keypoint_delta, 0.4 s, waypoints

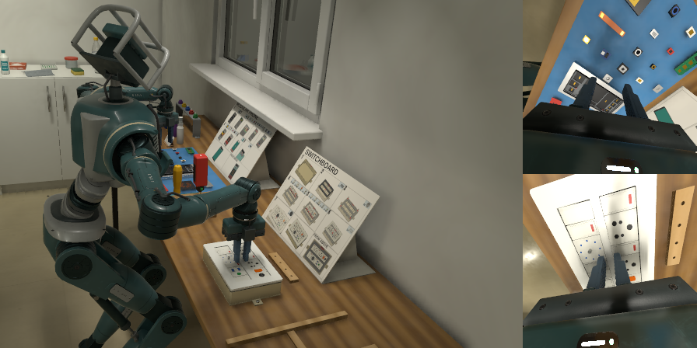R 7 747 1172, 0 100 0, 91 0 42, 16. L -353 697 1955, 0 100 0, 65 0 76, 48. Base. Camera 814, 3 38 92, 100 -9 0

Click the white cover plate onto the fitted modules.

R502491500459499483538499519 L500500500 B500500500
